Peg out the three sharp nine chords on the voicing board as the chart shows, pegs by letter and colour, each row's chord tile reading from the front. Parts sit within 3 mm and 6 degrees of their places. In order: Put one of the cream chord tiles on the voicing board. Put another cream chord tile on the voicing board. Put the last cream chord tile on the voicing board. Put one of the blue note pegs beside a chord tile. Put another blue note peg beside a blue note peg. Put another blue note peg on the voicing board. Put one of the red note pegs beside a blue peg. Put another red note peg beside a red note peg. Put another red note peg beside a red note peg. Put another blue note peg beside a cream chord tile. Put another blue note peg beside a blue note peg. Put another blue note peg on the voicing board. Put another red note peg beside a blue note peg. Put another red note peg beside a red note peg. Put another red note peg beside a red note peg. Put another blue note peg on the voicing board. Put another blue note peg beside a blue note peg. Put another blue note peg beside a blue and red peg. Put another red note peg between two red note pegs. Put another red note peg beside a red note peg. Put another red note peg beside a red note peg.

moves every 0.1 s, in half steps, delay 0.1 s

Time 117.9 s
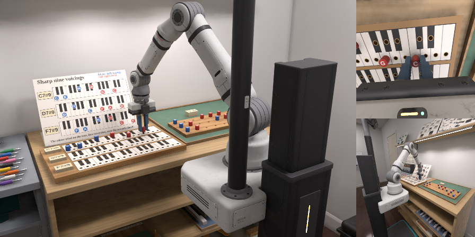C519 R458642603500600500586500551017e507520557

R500512500
hold
hold
hold
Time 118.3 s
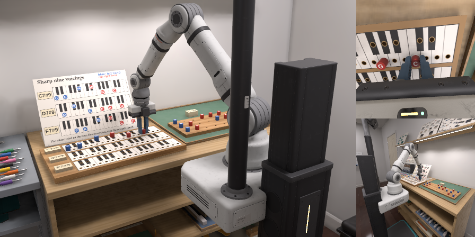C519 R458644603500600500586500551017e507521557

R500500500500500500510
hold
hold
hold
hold
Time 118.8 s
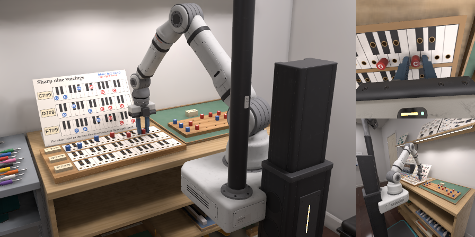C519 R458644603500600500586500551027e507521557

hold
R500496500
R500490500
R500482500
R502472499
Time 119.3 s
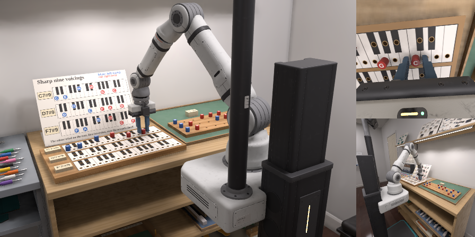C519 R458642603500600500586500551027e507520557

R508464506500500500504
R521460518
R541466535500502500500
R562476553
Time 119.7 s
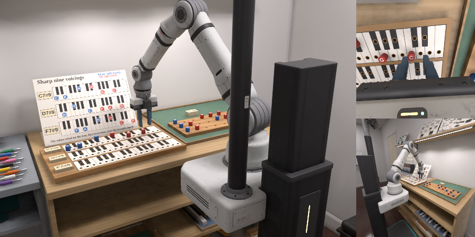C519 R462634607500600500586500551031e513517556

R576488565500504500500
R580496570
R580500570500502500500
R579502569500504500500
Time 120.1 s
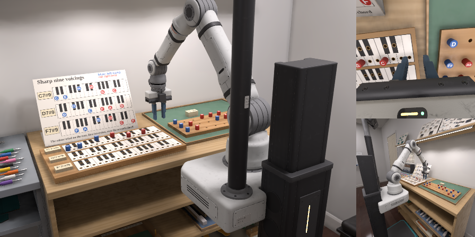C519 R477633620499600500587501549031e519516560

R571508561
R556514547
R536516532
R520518517
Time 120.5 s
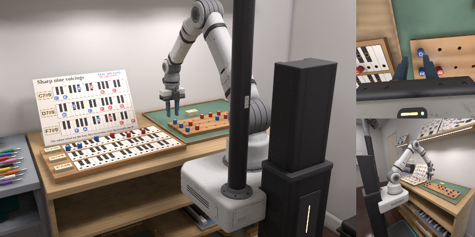C519 R491635632499600500588501548031e525518568

R508516506
hold
hold
hold
R499508498
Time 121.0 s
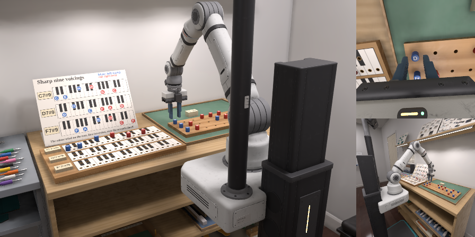C519 R493637634500600500588500548031e526520570

R499518496
R499524498
R500524500
R500520500
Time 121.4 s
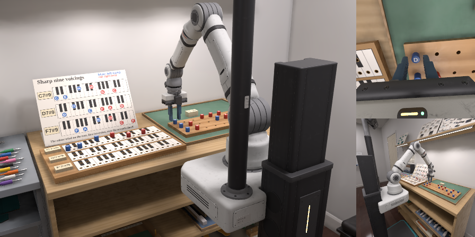C519 R492641634500600500588500548031e525522572

R500514500
hold
hold
R500500500500502500469
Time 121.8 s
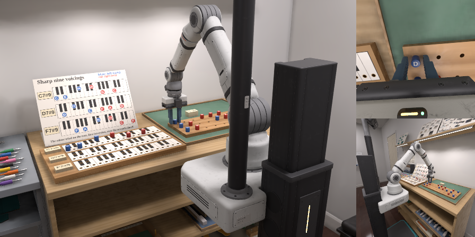C519 R492644634500600500588500548031e524523573

hold
hold
hold
hold
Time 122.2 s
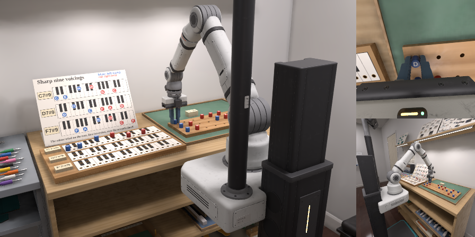C519 R492644634500600500588500547018e524523573

hold
R500498500
R500490500
R500482500
R499472498
